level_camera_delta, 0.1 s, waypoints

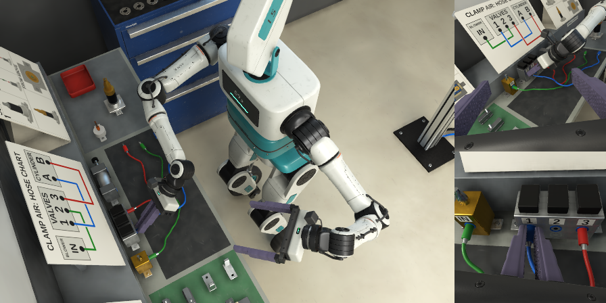R -321 1413 557, -58 66 -47, -47 21 86, 12. L 26 1168 460, -90 32 30, 34 5 94, 128. Base. Camera 1463, -2 86 51, 100 2 0

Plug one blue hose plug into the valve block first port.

R499500499499500500513 L499500500 B500500500
